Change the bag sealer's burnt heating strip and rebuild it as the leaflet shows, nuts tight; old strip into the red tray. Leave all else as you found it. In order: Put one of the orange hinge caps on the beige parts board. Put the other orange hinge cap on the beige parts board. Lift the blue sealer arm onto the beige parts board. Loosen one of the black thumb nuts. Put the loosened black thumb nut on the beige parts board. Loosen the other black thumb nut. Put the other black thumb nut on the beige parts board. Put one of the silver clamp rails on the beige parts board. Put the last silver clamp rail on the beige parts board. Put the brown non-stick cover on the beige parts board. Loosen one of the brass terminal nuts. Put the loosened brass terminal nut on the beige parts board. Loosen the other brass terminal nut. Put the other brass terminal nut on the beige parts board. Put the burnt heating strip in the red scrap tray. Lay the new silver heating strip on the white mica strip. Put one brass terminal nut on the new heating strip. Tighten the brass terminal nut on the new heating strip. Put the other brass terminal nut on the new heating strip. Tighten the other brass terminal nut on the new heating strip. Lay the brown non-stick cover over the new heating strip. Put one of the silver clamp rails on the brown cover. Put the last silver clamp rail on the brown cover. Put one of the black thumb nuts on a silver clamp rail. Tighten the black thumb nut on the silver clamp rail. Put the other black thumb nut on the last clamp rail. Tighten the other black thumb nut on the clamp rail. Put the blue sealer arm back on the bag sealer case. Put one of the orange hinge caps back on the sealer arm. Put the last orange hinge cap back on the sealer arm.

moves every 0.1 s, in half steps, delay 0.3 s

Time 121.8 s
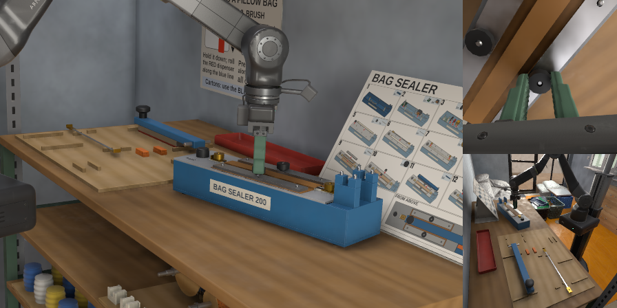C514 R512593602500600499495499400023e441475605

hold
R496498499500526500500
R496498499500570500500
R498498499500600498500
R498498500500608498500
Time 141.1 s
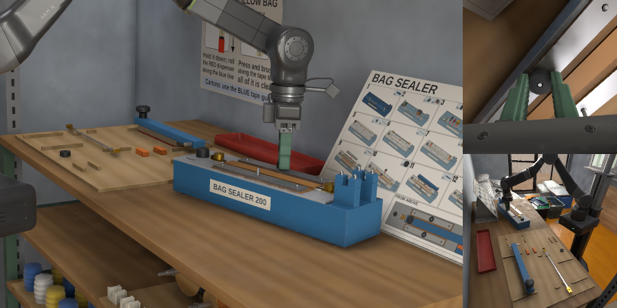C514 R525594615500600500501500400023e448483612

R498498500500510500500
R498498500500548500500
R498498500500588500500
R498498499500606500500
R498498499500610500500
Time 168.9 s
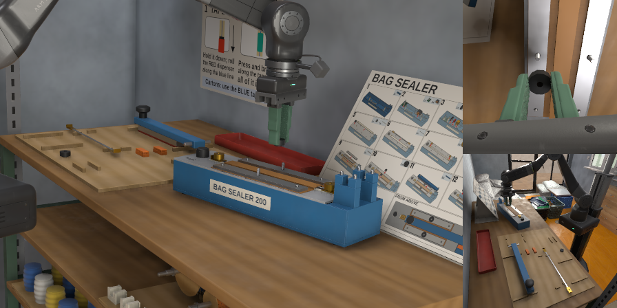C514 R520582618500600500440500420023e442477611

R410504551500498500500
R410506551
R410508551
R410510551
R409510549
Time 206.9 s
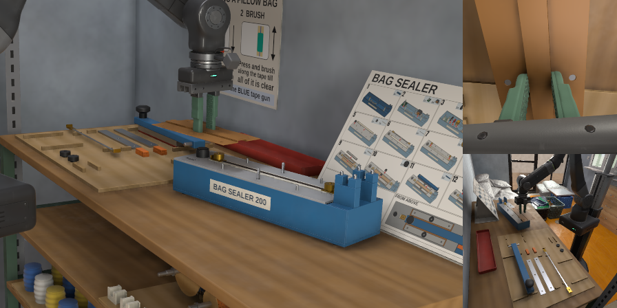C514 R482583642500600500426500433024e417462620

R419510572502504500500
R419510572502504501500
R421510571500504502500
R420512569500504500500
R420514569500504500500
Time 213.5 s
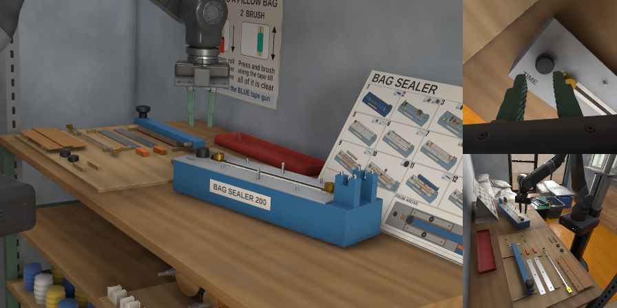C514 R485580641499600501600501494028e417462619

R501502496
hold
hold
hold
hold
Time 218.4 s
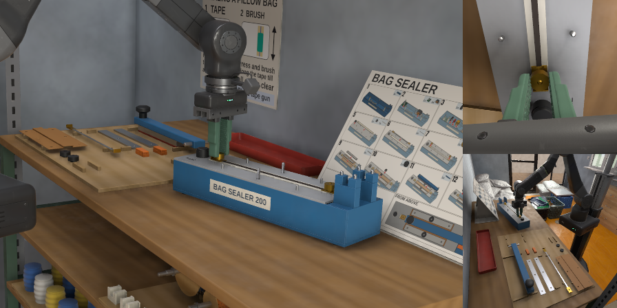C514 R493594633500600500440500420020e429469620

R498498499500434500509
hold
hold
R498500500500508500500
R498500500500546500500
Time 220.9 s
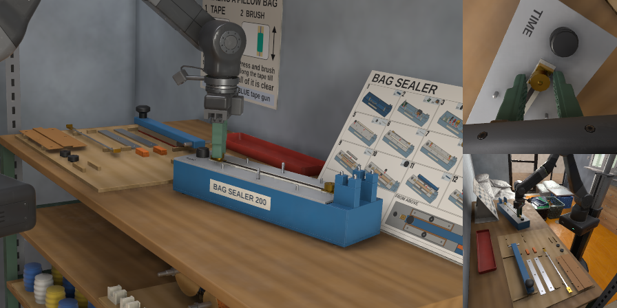C514 R493594633500600500528500596029e429469620

R498498500500610500500
R498498500500608500500
R498498499500608500500
R498498499500610500500
R498498500500602500472
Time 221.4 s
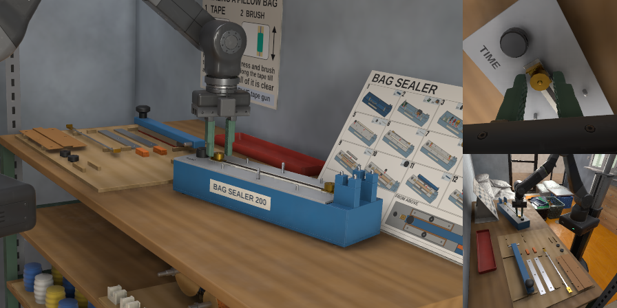C514 R493594633500600500597500523029e429469620

R498500500500562500500
R496500499500520498500
hold
R498496500500500500500
hold
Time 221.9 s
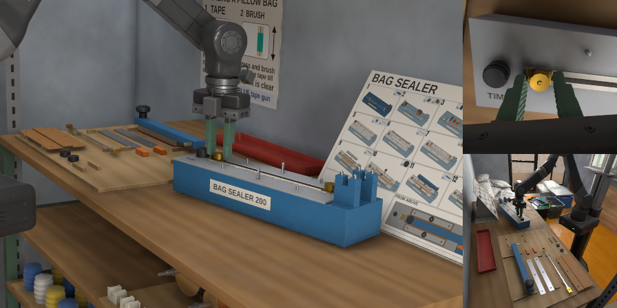C514 R493594633500600500584500446028e429469620

R498496500500492500500
R498496500500454500500
R498496500500412500500
R498498500500394500500
R498498500500390500500
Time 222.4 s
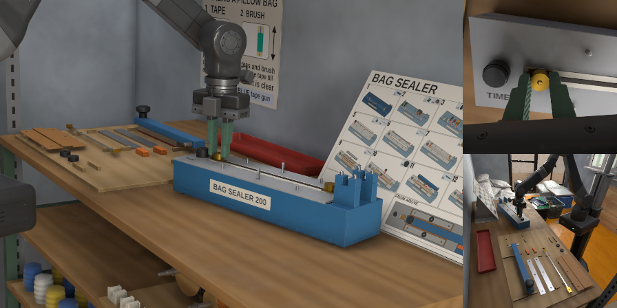C514 R493594633500600500588500452020e429469620

R498498500500390500500
R496498501502390500500
R496498501502390500500
R496498499500390500500
R496498499500390500500
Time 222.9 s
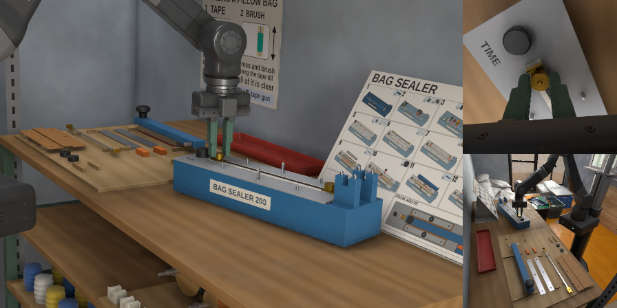C514 R493594633500600500587500550020e429469620

R496498499500392500500
R496498499500392500500
R496498499500390500500
R496498499500390500500
R496498499500390500500
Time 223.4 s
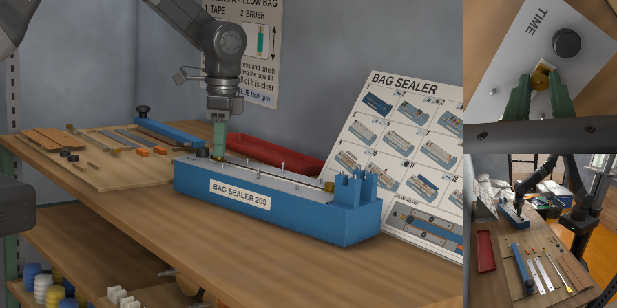C514 R493594633500600500500500600020e429469620

R496498499500390500500
R496498499500390500500
R498498499500392500500
R498498499500392500500
R498498499500390500500
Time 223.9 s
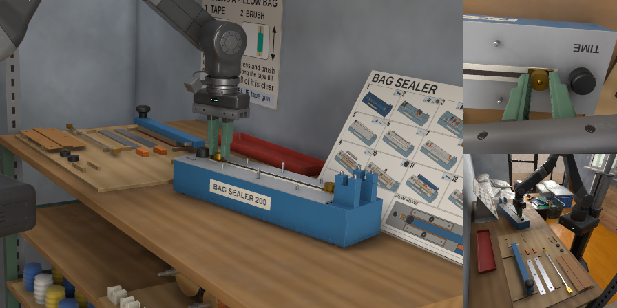C514 R493594634500600500413500548020e429469620

R498498499500390500500
R498498499500390498500
R498498499500390500500
R498498499500390500500
R498498499500390500500
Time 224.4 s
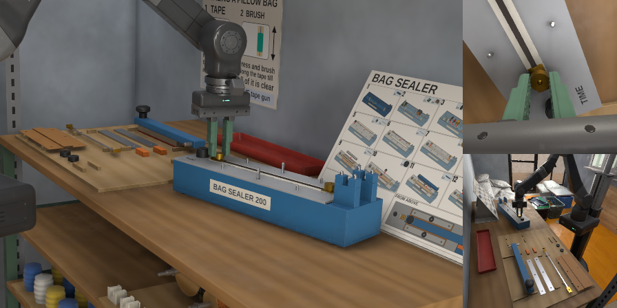C514 R493594634500600500415500448020e429469620

R498498499502390500500
R498498499502398500500
R498498499500438500500
R498498499500480500500
hold
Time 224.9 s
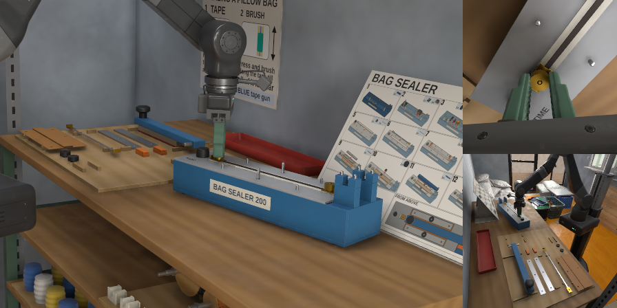C514 R493594633500600500503500400020e429469620

hold
R498498499500500500510
R498498499500500500509
hold
hold
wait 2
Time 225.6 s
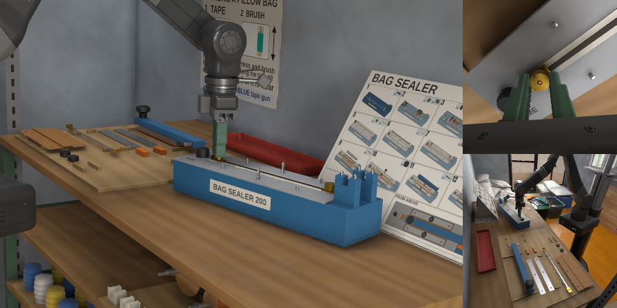C514 R493594633500600500521500402020e429469620

R498498500500526500500
R498498500500570500500
R498500500500600498500
R498500500500608498500
R498498500500610500500
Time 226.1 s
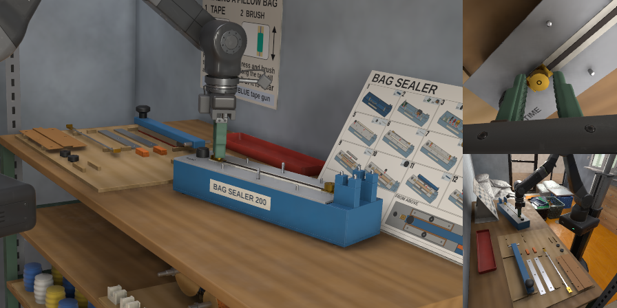C514 R493593633499600500505500400029e429469620

R498498499500610500500
R498498499500610500500
R496498501500608500500
R498498500500608500500
R498498499500610500500
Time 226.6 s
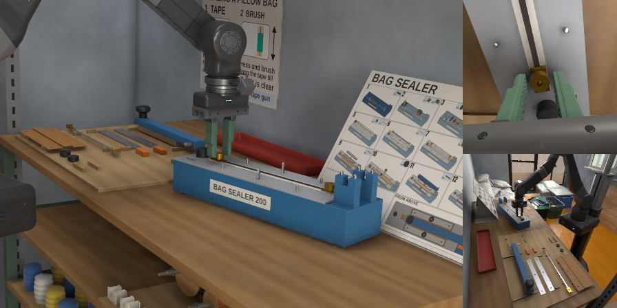C514 R493594633500600500416500445029e429469620

R498498499500610500500
R498498500500610500500
R498498500500610500500
R496498499500610500500
R496498499500608500500
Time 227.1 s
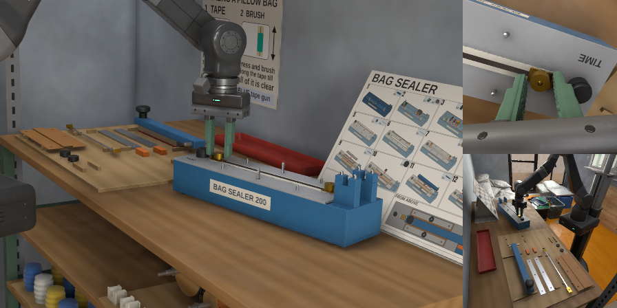C514 R493594633500600500411500546029e429469620

R498498500500608500500
R498500500500610500500
R498500500500610500500
R498498499500610500500
R498498499500610500500
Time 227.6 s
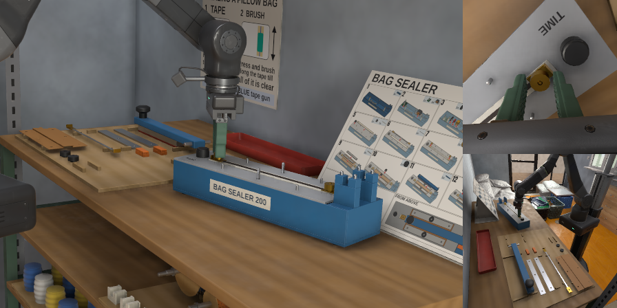C514 R493594633500600500496500600029e429469620

R498498499500608500500
R498498500500608500500
R498498500500610498500
R498498500500610498500
R496498499500610500500
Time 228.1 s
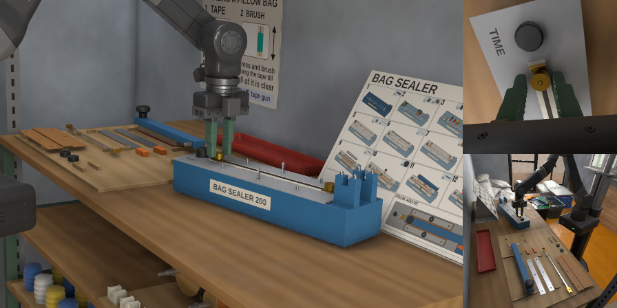C514 R493594633499600500585501553029e429469620

R498498499500610500500
R498498500500584500472
R498498500500538500500
hold
hold
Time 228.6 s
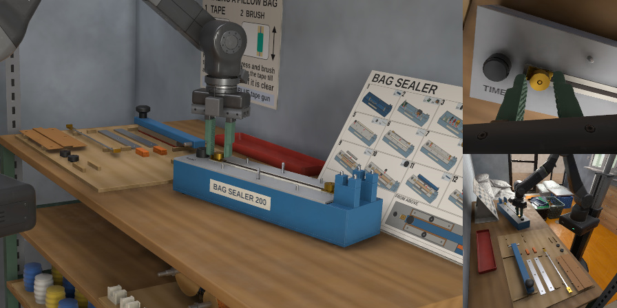C514 R493594633500600500589500454029e429469620

hold
hold
R498500499500476498500
R498500499501430498500
R498500499500400500500
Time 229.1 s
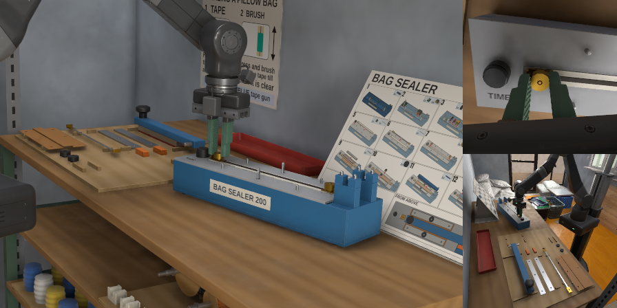C514 R493594633499600500584500446020e429469620

R498500499500392500500
R498500499500390500500
R498500499500390500500
R498500499500392500500
R498500499500392500500
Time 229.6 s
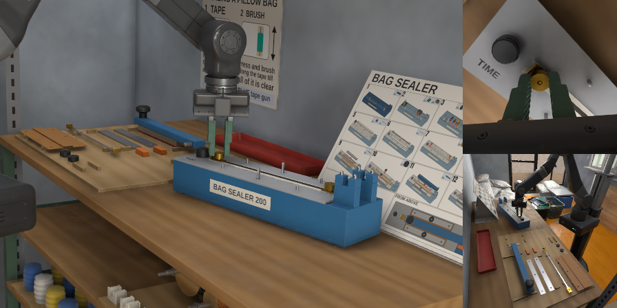C514 R493594633500600500598500520020e429469620

R498500499500390500500
R498500499500390500500
R498500499500390500500
R498500499500390500500
R498500499500390500500
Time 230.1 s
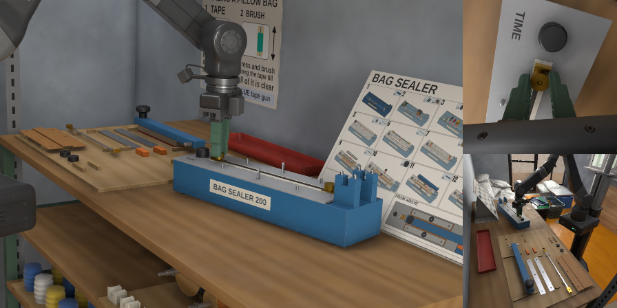C514 R493593633500600500531500595020e429469620

R498500499500390500500
R498500499500390500500
R498500499500392500500
R498500499500392500500
R498500499500390500500
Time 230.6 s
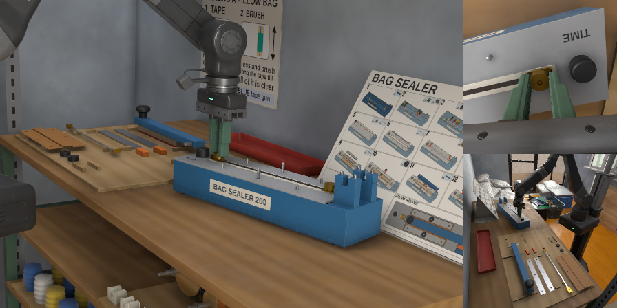C514 R493593633500600500432500573020e429469620

R498500499500390500500
R498500499502390500500
R498500499502390500500
R498500499500390500500
R498500499500390498500
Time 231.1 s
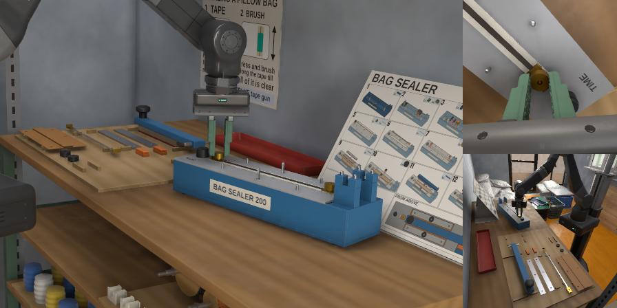C514 R493593633500600500403500477020e429469620

R498500499500392498500
R498500499500392500500
R498500499500390500500
R498500499500414500500
R498500499500460500500
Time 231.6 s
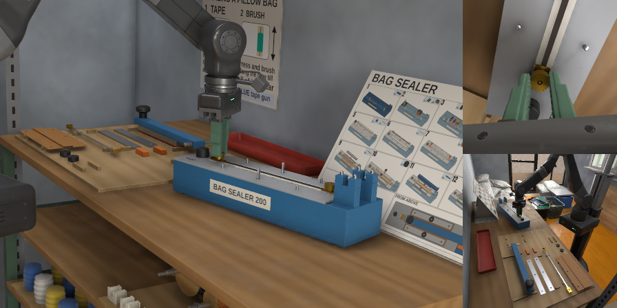C514 R493593633500600500472500404020e429469620

hold
hold
R498500499500502500510
R498500499500502500509
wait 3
R498498500
